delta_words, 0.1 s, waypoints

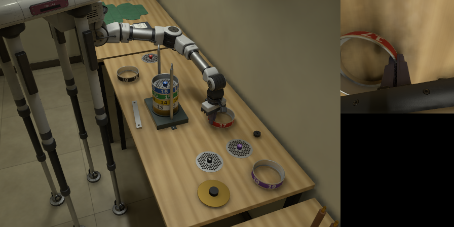R 200 1006 1132, -1 100 0, -82 -1 -57, 3. Base. Camera 1034, 0 65 76, 100 0 0

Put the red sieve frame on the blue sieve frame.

R left 2 up 24 away 3 tipaway 0 close 3 B499500500
